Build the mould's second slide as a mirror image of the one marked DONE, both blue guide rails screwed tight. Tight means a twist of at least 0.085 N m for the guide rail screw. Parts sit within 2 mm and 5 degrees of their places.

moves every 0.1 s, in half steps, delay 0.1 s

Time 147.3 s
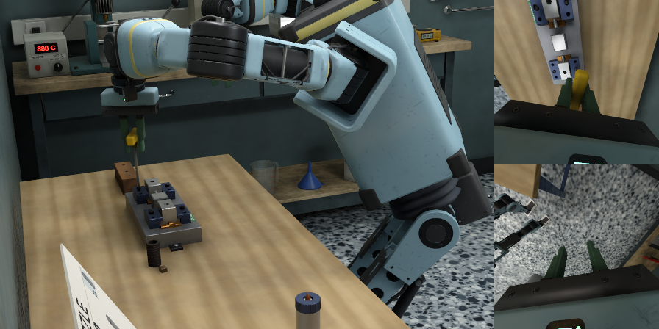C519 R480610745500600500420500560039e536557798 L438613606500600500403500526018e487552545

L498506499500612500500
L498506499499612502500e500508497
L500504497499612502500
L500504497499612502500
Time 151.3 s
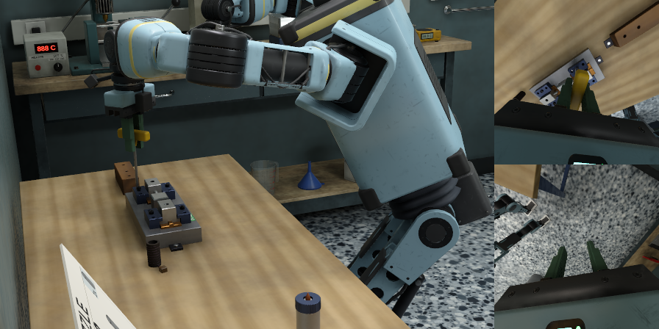C519 R480611745500600500420500560039e536557798 L438612606500600500530500595018e487555545

L500498500500388500500
L500500500500388500500
L500500500500388500500e503492500
L500500500500390500500
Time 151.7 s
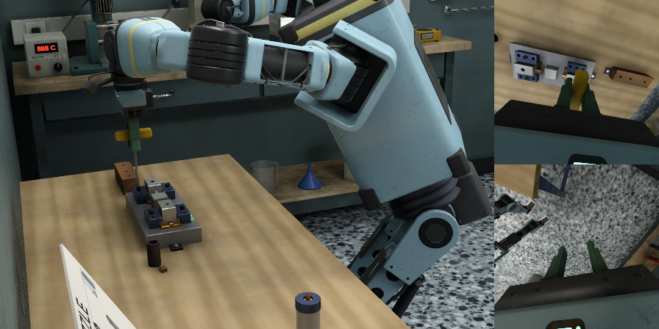C519 R480610745500600500420500560039e536557798 L438612606500600500451500587018e487553545

L500498500500390500500e502486504
L500500500500388500500
L500500500500390500500
L502500501501390498500e500492503
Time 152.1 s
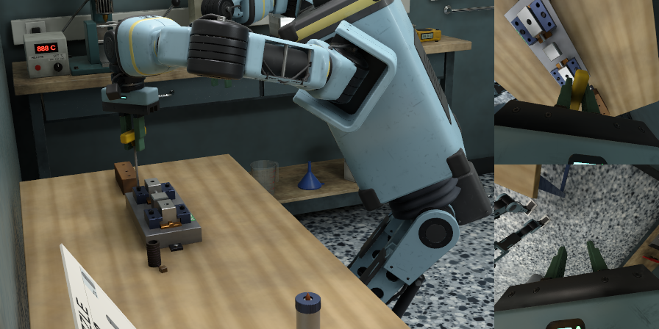C519 R480610745500600500420500560039e536557798 L438612606500600500403500524018e487552545

L502500501501396498500
L499500502500434500500
L500500500500476500500
hold
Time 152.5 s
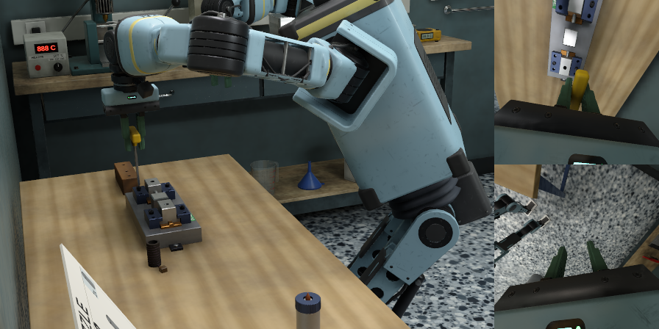C519 R480611745500600500420500560039e536557798 L438612606500600500406500465018e487550546

hold
L500500500500500500500
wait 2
L500502500
L499504502
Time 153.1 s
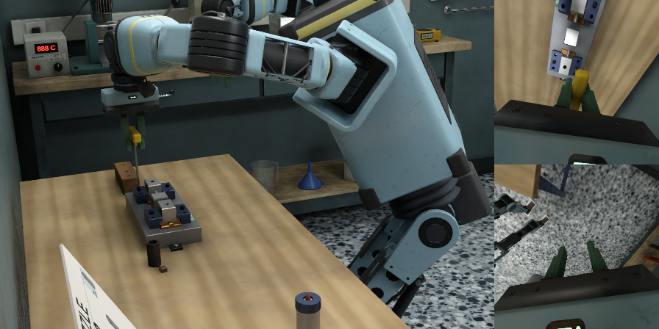C519 R480610745500600500420500560039e536557798 L438612606500600500406500465018e487551546

L499508502
L500510500500506500500
L500508500500544500500e500500500
L500504500500586500500
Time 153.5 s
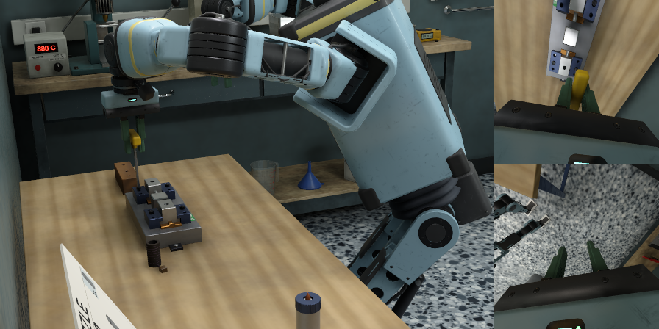C519 R480610745500600500420500560039e536557798 L438614606500600500403500477018e487551546

L500500500499608502500
L498500499500610500500
L498500499500610500500e498508499
L498500499499612502500
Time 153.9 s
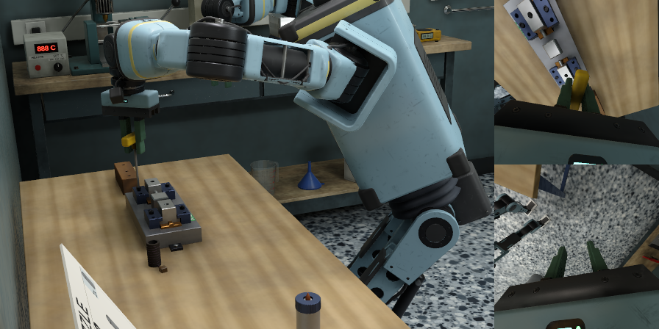C519 R480610745500600500420500560039e536557798 L438614606501600501416500554018e487553545

L498500499499612502500
L498500499499610502500e500506497
L498500499500610503500
L498500499500612503500e501502498
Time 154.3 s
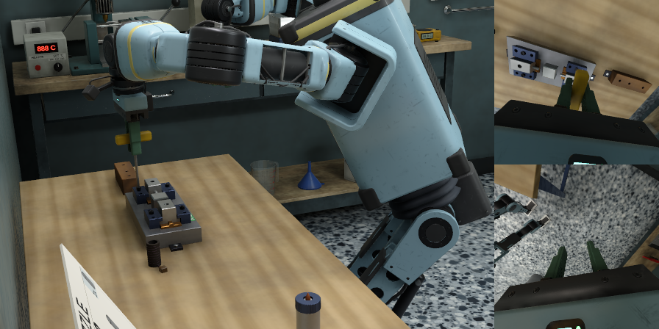C519 R480610745500600500420500560039e536557798 L438614606500600500482500598018e486555545

L500500500499610502500
L500500500499610502500
L500500497500612500500
L500500497500612500500e501502498
